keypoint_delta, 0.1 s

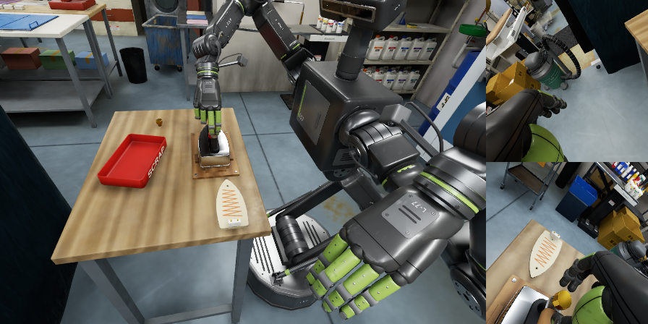R -63 394 619, 0 100 0, 12 0 -99, 36, tips 14 21 124, 23 72 125, 6 73 125, -10 40 66, -21 39 60. L 164 308 154, -1 100 0, 89 1 45, 96, tips 15 12 123, 21 -106 124, 4 -106 125, -13 -107 122, -28 -104 102. Base. Camera 1406, 4 65 76, 100 -6 0

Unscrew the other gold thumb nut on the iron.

R501502500499499504500499495t500499500i500500500m500501500r500500500l500500500 L500500500 B500500500
